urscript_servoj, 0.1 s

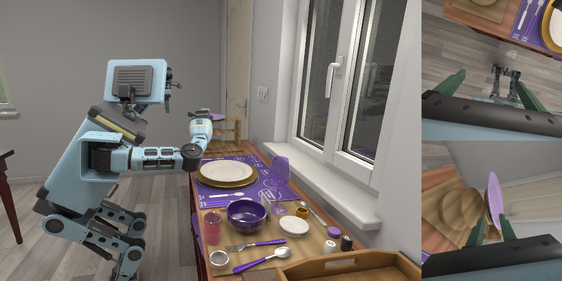R joints 118 3 -63 82 -108 40 -86, 593 211 238, 31 91 -25, 8 24 97, 33. L joints 169 52 -82 113 134 -115 73, 355 246 305, 0 0 -100, 0 -100 0, 110. Torso joints 249. Base. Camera 300 -1171 524, 21 93 -29, 97 -22 -1
servoj([2.0591, 0.0517, -1.0987, 1.4341, -1.8853, 0.6907, -1.4983]) # right
rq_move(179) # right
servoj([2.9562, 0.9112, -1.4267, 1.9648, 2.3412, -2.0107, 1.2722]) # left
rq_move(0) # left
set_torso([0.249])
set_base([0.000, 0.000, 0.0000])

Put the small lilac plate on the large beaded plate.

servoj([2.0580, -0.0085, -1.1077, 1.3481, -1.8762, 0.6614, -1.5404]) # right
rq_move(186) # right
